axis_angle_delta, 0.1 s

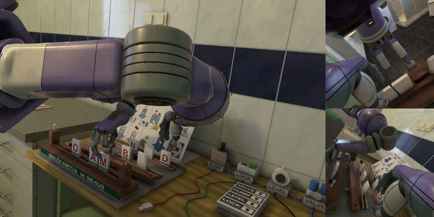R 516 -283 189, 16 26 -95, 47 83 31, 35, tips 15 22 124, 24 72 125, 6 72 125, -10 40 66. L 425 -100 120, -3 1 -100, 100 -2 -3, 35, tips 14 -22 125, 24 -71 125, 6 -72 126, -10 -40 63. Base. Camera -95 -699 446, 79 58 -21, 61 -79 11

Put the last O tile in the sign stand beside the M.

right gripper: 3.5; thumb: 0.0 0.0 0.0; index: 0.0 0.0 0.0; middle: 0.0 0.0 0.0; ring: 0.0 0.0 0.0
left position: 0.2 0.3 2.3; rotation: 0.00 -0.01 1.00 2.7; gripper: 3.6; thumb: 0.0 0.1 0.0; index: 0.0 -0.1 0.0; middle: 0.0 -0.1 0.0; ring: 0.0 0.0 0.3
base: 0.0 0.0 0.0
